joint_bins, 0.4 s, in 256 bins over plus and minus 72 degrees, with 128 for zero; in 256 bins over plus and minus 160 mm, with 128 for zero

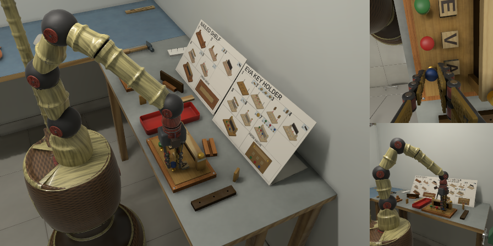R joints 42 -7 29 106 0 52 52, 364 -300 70, 0 0 -100, 100 -8 0, 22. Torso joints 97. Base. Camera 44 -1112 1073, 30 67 -68, 91 -42 0

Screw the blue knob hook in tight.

128 128 128 128 128 128 128 73 128 128 128 128
